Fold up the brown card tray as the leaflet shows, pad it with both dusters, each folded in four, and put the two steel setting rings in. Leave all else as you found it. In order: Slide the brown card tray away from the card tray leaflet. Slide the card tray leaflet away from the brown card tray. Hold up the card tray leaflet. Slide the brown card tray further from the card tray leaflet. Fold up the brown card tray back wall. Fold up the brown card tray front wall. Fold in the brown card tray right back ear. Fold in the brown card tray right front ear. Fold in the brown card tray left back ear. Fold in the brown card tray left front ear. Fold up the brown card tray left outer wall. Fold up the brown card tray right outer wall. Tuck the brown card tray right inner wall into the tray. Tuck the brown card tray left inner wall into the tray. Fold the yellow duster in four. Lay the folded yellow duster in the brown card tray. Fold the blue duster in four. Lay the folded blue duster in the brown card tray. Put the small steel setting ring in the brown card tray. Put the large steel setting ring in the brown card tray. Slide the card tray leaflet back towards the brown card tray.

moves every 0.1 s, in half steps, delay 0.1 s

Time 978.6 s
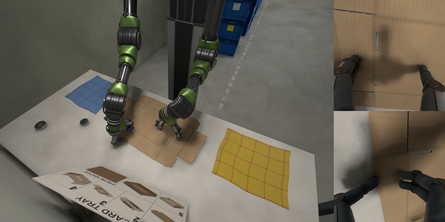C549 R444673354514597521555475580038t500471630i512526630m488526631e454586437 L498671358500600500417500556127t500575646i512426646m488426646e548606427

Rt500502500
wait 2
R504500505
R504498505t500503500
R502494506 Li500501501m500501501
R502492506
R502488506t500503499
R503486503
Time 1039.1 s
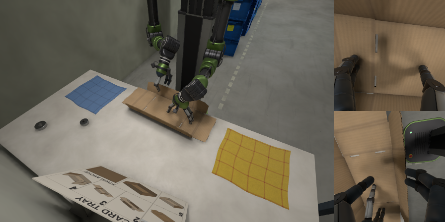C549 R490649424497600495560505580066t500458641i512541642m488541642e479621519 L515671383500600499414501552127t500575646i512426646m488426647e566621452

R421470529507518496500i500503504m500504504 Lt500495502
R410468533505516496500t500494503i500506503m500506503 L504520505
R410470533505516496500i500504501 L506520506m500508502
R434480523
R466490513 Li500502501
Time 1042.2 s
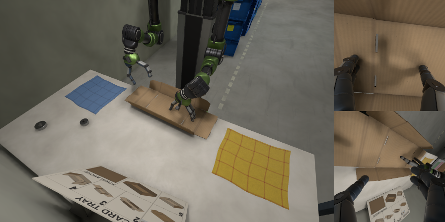C549 R462636425542577452588452500092t500445646i512554647m488554647e479621525 L519671388500600499415500552127t500575645i512426647m488426647e569621458

R488496495494538475500i500501500m500501500
R486496496495538477500t500498500i500502500m500502500 Lm500508503
R488496495495538477500
R488496495497536476500i500502500m500502500
R486498496497538476500
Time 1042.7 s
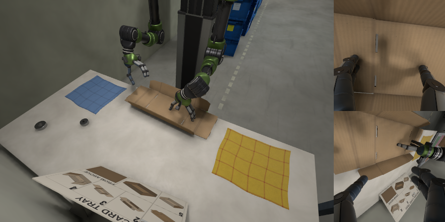C549 R458635423540566436572434477097t500442646i512556647m488556647e481621528 L519671388500600499415500552127t500575645i512426647m488426647e569621458

R486498496497538476500t500498500i500502500m500502500
R486498496497538476500 Lm500508503
R488498495498538475500
R488498495499538477500
R488500495499538477500t500499500i500501500m500501500
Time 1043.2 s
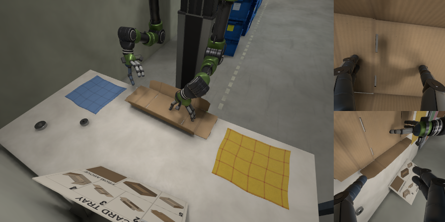C549 R455635422531558425549422461101t500441646i512558647m488558647e482621529 L519671388500600499415500552127t500575645i512426647m488426647e569621458

R486500496499538477500
R486500496499538477500t500498500i500502500m500502500
R486498496501538477500
R488500495501538477500i500502500m500502500
R488500495501538477500
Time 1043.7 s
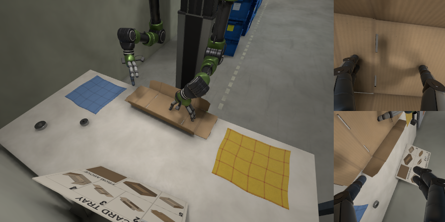C549 R452635420519554418525417451104t500439646i512560647m488560647e482620529 L519671388500600499415500552127t500575645i512426647m488426647e569621458

R488500495502538479500t500498500i500502500m500502500 Lm500507504
R487500498504538478500
R486502496504538478500i500502500
R486502496503538476500
R488502495503538476500t500499500m500502500 Lm500508502
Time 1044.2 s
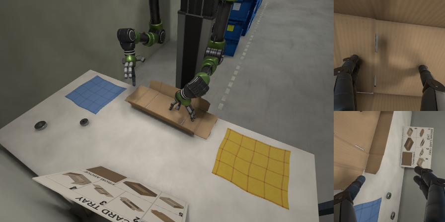C549 R448635419502554416492416446108t500437646i512562647m488562647e481621528 L519671388500600499415501552127t500575646i512426647m488426648e569621458

R488502495505538477500
R488502495505538477500t500499500i500501500
R488504495505538477500 Lm500507502
R487504498505538477500t500498500i500502500m500501500
R487504498505538477500
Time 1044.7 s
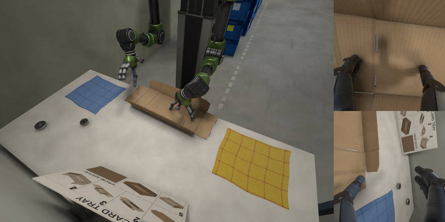C549 R444636418488558419462422450111t500435646i512563647m488564647e480621526 L519671388500600499415500552127t500575646i512426647m488426647e569621458

R486504496507538477500i500502500m500502500
R486504496508538479500 Lt500496502
R488504495508538479500t500499500
R489506497508538479500
R488506495507536477500t500498500i500501500m500501500 Li500501501m500507502
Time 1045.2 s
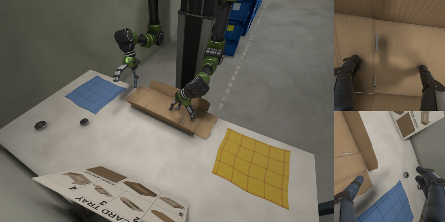C549 R441637417476566428437434461116t500433646i512566647m488566647e478621522 L519671388500600499415500552127t500575646i512426647m488426647e569621458

R486506496509536476500t500499500
R486506496509536476500t500499500i500502500m500502500
R486506496512536477500
R487508498512536477500t500499500
R486508496512536477500t500499500m500501500 Li500502500
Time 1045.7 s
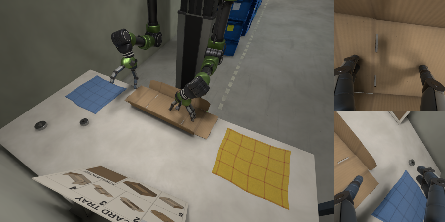C549 R437639417470575442417449477120t500431646i512568647m488568647e475621516 L519671388500600499415500552127t500575646i512426647m488426646e569621458

R487508498512536477500t500499500i500501500
R486508496512536477500t500499500
R487508498512536477500t500499500i500501500m500501500
R486508496514534477500t500499500
R487508498514534477500t500499500i500501500m500501500
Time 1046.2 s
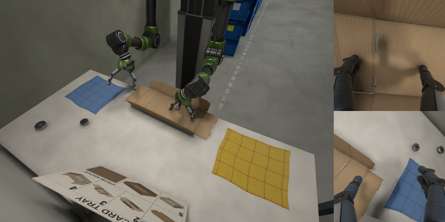C549 R434641416470585457406466497123t500429646i512569647m488570647e471620509 L519671388500600499415500552127t500575646i512426646m488426646e569621458

R486508496514534477500t500499500i500501500m500501500
R487510498514534477500t500498500i500502500m500501500
R488510495514534477500t500499500i500501500m500501500
R489512497516534476500t500499500i500501500m500501500 Lt500495501i500501501
R486512496516534476500m500501500 Lm500506503
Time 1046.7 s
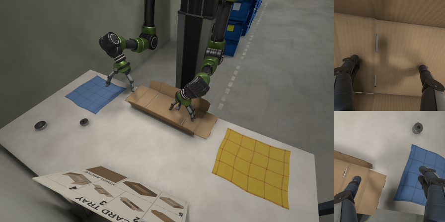C549 R431644416477594475404482519126t500427645i512572647m488571647e467618503 L519671388500600499415500552127t500575646i512426646m488426646e569621458

R487512498516532476500t500499500i500501500m500501500
R486510496516532478500t500499500m500501500
R489510497518532478500t500498500i500501500m500501500
R486512496518532478500t500499500i500501500m500501500
R489510497516528478500 Lt500496502
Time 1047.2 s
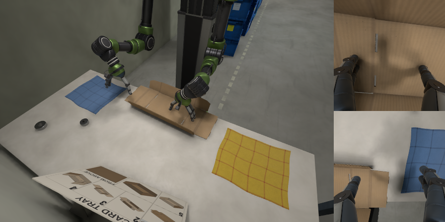C549 R428647415490599492409494541126t500425645i512573646m488573647e462616496 L519671388500600499415501552127t500575645i512425647m488426647e569621458

R491508497511524482500 Li500502500
R496504499509516489500
R498502501505508494500 Lm500507502
Li500502501
Lt500496502
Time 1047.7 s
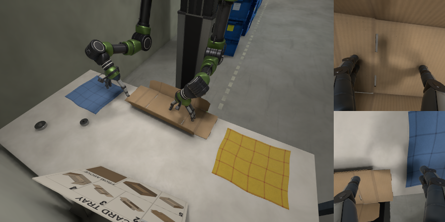C549 R427648415500600500415500553126t500425645i512574646m488574647e459614493 L519671388500600499415501552127t500575645i512426646m488426647e569621458

hold
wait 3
Lt500495503
R503498501
Lt500495502
Li500502501
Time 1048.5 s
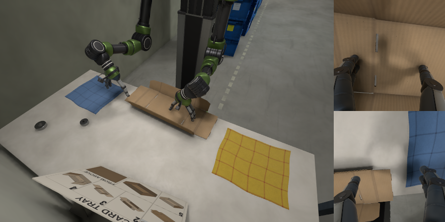C549 R427648415500600500415500553126t500425645i512574646m488574647e459614493 L519671388500600499415500552127t500575646i512426646m488426646e569621458

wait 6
Lm500506503
hold
hold
Li500503501
hold
R499502492 Lt500496501
R497510476 L506516506
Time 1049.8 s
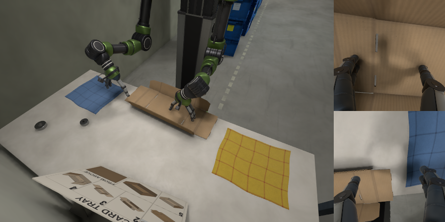C549 R427648415500600500415500553126t500425645i512574646m488574647e459614493 L519671388500600499415500552127t500575646i512426646m488426647e569621458

R494516462
R492522456 L504516505
R494522462
R498526473500498500500 L503514503
R499528484 Lm500507502
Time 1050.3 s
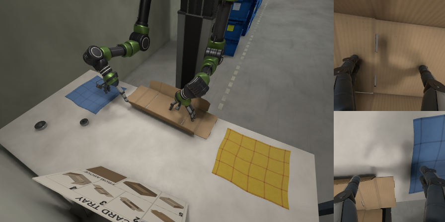C549 R425653407500600501415500553126t500425645i512574646m488574647e456612487 L519671388500600499414501552127t500575645i512426646m488426647e569621458

R499532492
R499536498498500501500 L503514503
R503540501 Lt500496503i500503502
R503544503
R504546505
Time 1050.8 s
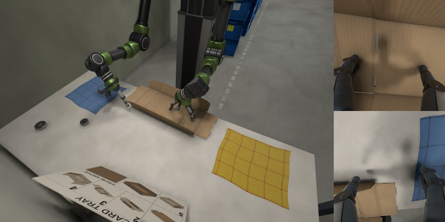C549 R425660406500600500415500553126t500425645i512574646m488574647e456612487 L519671388500600499414500552127t500575646i512426647m488426647e569621458

R510544512 Lt500495502m500506502
R517536522 Lt500495501
R522522529
R520506529 Li500503501
R515496529
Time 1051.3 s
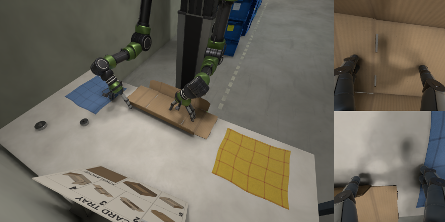C549 R428668410500600500415500553126t500425645i512574646m488574647e460614492 L519671388500600499415500552127t500575645i512426647m488426646e569621458

R516490531
R518488532 Li500503501
R525488532
R528488529t500499500 Lt500496502
R534488527 Li500503501
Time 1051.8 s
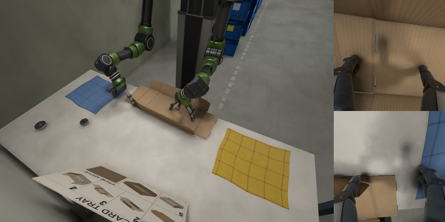C549 R432666417500600500415500553126t500425645i512574646m488574647e464617499 L519671388500600499415500552127t500575645i512426647m488426646e568621458

R537486524
R542486520
R545488515
R547490508
R547492502
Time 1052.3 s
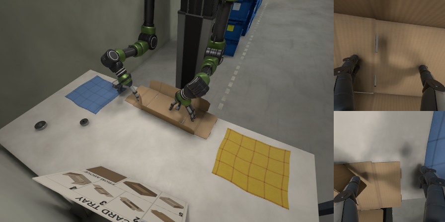C549 R441663421500600500415500553126t500425646i512574646m488574647e468619505 L519671388500600500415500552127t500575646i512426647m488426646e568621458

R545492496
R544494492
R541496489 Lm500505503
R536498487 Li500503501
R529498485
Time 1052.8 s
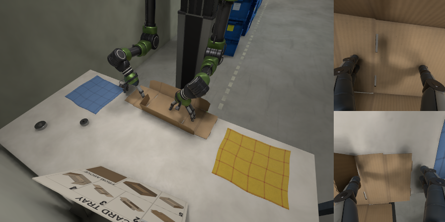C549 R450662420500600500415500553126t500425646i512574646m488574647e471619506 L519671388500600500415500552127t500575646i512426647m488426647e568621457

R523498486 Lm500506502
R517500488
R512500492
R507500496
hold
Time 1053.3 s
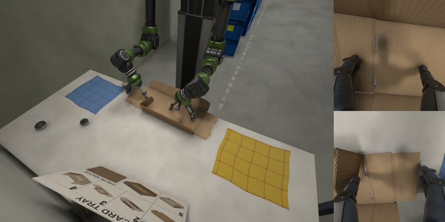C549 R453662417500600500415500553126t500425646i512574646m488574647e471619505 L519671388500600500415500552127t500575646i512426647m488426647e568621457

Lm500506502
Rt500499499 Li500504501
hold
R503500497 Lm500506502
R508500493
R513500488 Li500503501
R516502484
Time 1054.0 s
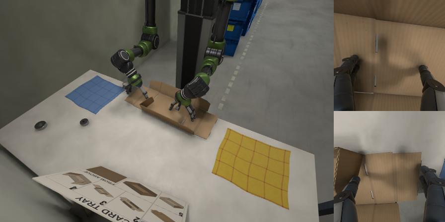C549 R454662416500600500415500553126t500425645i512574646m488574647e471619505 L519671388500600500415500552127t500575646i512426646m488426647e568621457

R517502480
R516502478 Lt500496501m500506502
R512502479 Li500503502
R509502482
R507502487
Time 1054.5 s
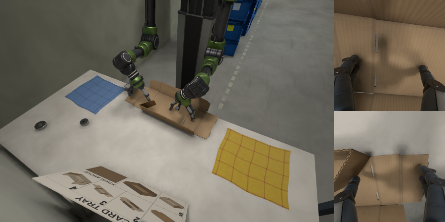C549 R457663413500600500415500553126t500425645i512574646m488574647e471619502 L519671388500600500415500552127t500575645i512426646m488426646e568621457

hold
hold
Lt500496502
hold
Li500504501
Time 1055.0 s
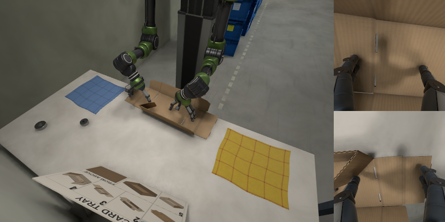C549 R458663411500600500415500553126t500425645i512574646m488574647e471618501 L519671388500600499415501552127t500575645i512426647m488426646e568621458

R498498507t500499500
R492496515
R485496526 Lt500495502
R479496534
R474496538
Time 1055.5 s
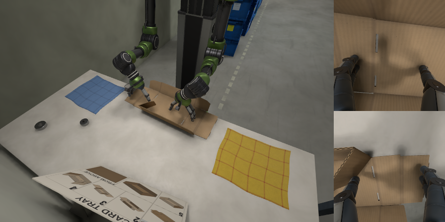C549 R456662414500600500415500553126t500424645i512574646m488574647e471619504 L519671388500600499415501552127t500575645i512426646m488426646e568621458

R467496542t500500501
R461496544 Li500504502
R455498550t500501500 Lt500495503
R454498552 Lm500506503
R454500554
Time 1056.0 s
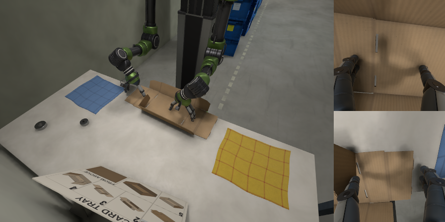C549 R448662423500600499415501553126t500425646i512574646m488574647e471620509 L519671388500600500415500552127t500575646i512426647m488426646e568621457

R460500559 Lt500495502
R467500569
R478504583
R488506594 Lm500506502
R502510598 Lt500496501
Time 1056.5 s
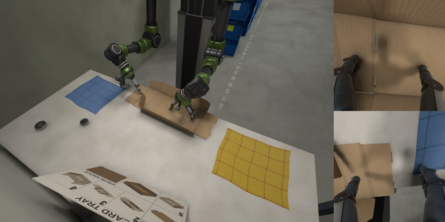C549 R440662438500600499415501553126t500425645i512574646m488574647e475621518 L519671388500600500415500552127t500575646i512426647m488426647e568621457

R512510593
R524510583
R533508571
R539508563 Lm500506502
R541508558
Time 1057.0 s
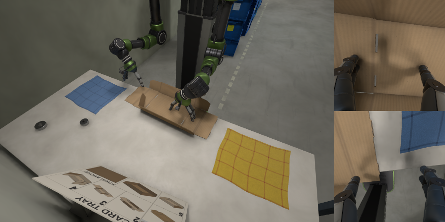C549 R443664457500600499415500553126t500425645i512574646m488574647e486620531 L519671388500600499415500552127t500575645i512426647m488426647e568621457

R540508552
R535508545
R533506532
R535506516
R542504501
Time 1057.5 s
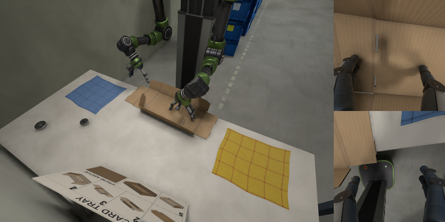C549 R450666466500600500415500553126t500425645i512574646m488574647e494618539 L519671388500600499415500552127t500575645i512426647m488426647e568621457

R552502486
R547506470
R528514457
R505514456
R489506464
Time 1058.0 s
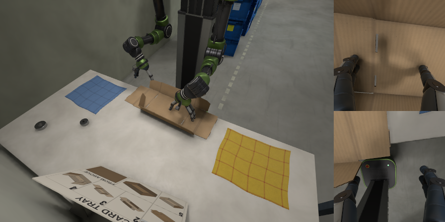C549 R460668462500600500415500553126t500425645i512574646m488574647e491618542 L519671388500600499415500552127t500575645i512426647m488426647e568621457

R481496473
R480492475
R480488471
R481486466
R484486461
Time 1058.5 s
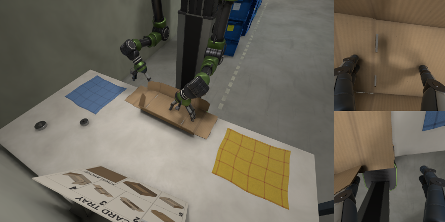C549 R456667456500600500415500553126t500425645i512574646m488574647e487619536 L519671388500600499415500552127t500575645i512426647m488426647e568621457

R489486459
R494486456
R500486454
R506488454
R513490456
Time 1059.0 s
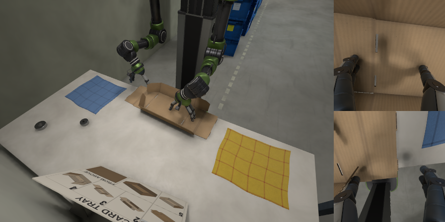C549 R454664447500600500415500553126t500425645i512574646m488574647e483620530 L519671388500600499415500552127t500575645i512426647m488426647e568621457

R518492459 Lt500496502
R523492459
R526494462t500499500
R532496467
R535498472
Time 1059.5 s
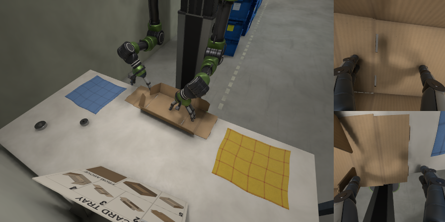C549 R459662437500600500415500553126t500425646i512574646m488574647e479621523 L519671388500600499415500552127t500575646i512426647m488426647e568621457

R537500478 Lt500495502m500505502
R536500482
R536502487 Li500504501
R532502490t500499499
R532504494
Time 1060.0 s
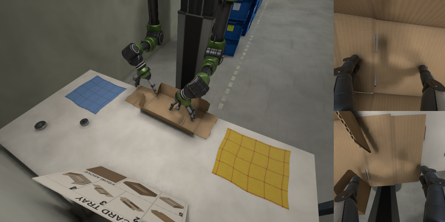C549 R466662433500600500415500553126t500425646i512574646m488574647e478621523 L519671388500600500415500552127t500575646i512426647m488426647e568621457

R527504498
R523504499
R516502499
hold
Rt500498500
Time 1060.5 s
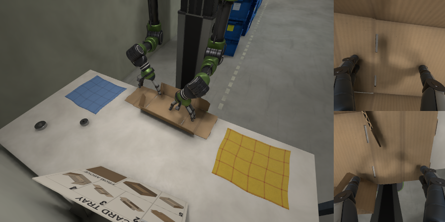C549 R471663433500600500415500553126t500425645i512574646m488574647e479621524 L519671388500600500415500552127t500575646i512426646m488426647e568621457

hold
R501500502t500499500
Lt500496502
R496500501 Li500503502
R485498500
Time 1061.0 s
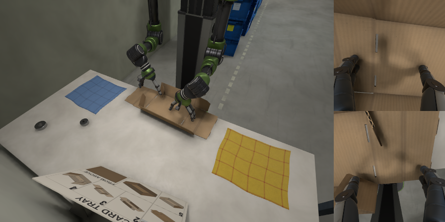C549 R471663433500600500415500553126t500424645i512574646m488574647e479621524 L519671388500600500415500552127t500575646i512426646m488426647e568621457

R473496502t500501499
R462494506
R456494512t500501500 Lt500496501
R452496519
R454498527 Li500504501
